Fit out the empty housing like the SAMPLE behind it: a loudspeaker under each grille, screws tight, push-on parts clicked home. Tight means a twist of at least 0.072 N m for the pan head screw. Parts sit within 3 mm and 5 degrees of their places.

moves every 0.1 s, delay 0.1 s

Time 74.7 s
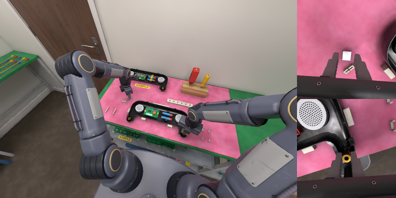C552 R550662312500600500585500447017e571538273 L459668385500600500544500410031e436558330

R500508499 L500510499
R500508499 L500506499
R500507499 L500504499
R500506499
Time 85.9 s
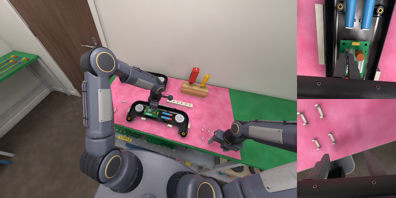C552 R592664293500600500585500447070e587538255 L508666355499600500470500405005e456554329

L500506500
L499507499
L499508499
L499511499
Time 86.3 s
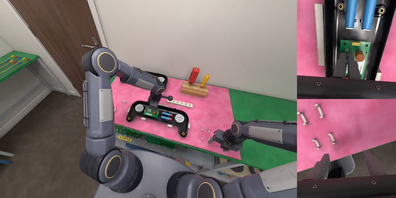C552 R592664293500600500585500447070e587538255 L508667355500600500470500405005e457555330

L499512499
L499513499
hold
L499512499
L499509499
L499505499
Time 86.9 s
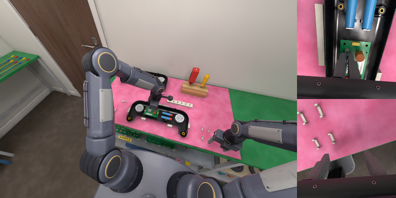C552 R592665294500600500585500447070e587538256 L508667356500600500470500405005e457555330

L499502499
L499500499
L499499499
hold
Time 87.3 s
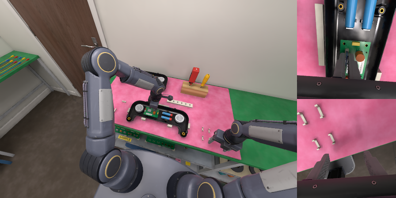C552 R592664293500600500585500447070e587538255 L508667355499600500470500405005e456555329

hold
hold
L499499499500500499510
L500499499500500499509
hold
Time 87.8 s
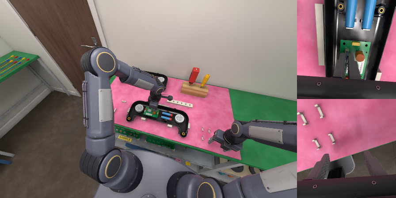C552 R592664293500600500585500447070e587538254 L507667355500600500470500405005e456555329

hold
L499500499
hold
R498499501500500500510 L499499499
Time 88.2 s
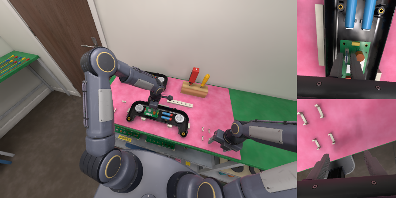C552 R592664293500600500585500447070e587538254 L508667355500600500470500405014e456555329

R492499506502499499500 L499496499
R485498513503499498500 L499491499
R474497524505498497500 L499486500
R465496535507497496500 L499484500500499500506
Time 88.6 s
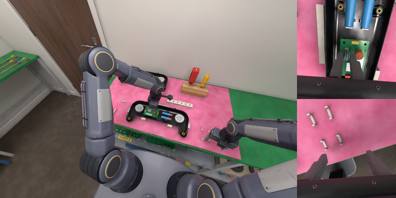C552 R587664298502600503585500448080e585537256 L507664355500600500470500405014e455554328

R463495539508497495500 L492490503500496500500
R464495541508497496500 L484496506500493500500
R466495543508497496500e477502526 L473500511500488500500
R468494545508497496500 L464500516500484500500
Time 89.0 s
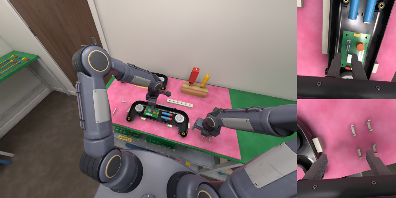C552 R572662315508599514588500452080e576537266 L503661357500600500478500402020e452551326

R470493546509497496500 L460500517500482500500
R472493548509497496500 L459499518500481500500
R475492549508497496500 L462499516500482500500
R478492549508497497500 L467499514500484501500
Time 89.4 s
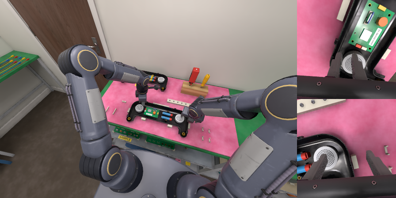C552 R560659336514595526590499456080e565538276 L486661365501600500505500400020e445550324

R481492551509497497500 L475499510500489501500
R485491551509497496500 L485499506500494500500
R487490553509497496500 L494499502501497500500
R490491553509497497500
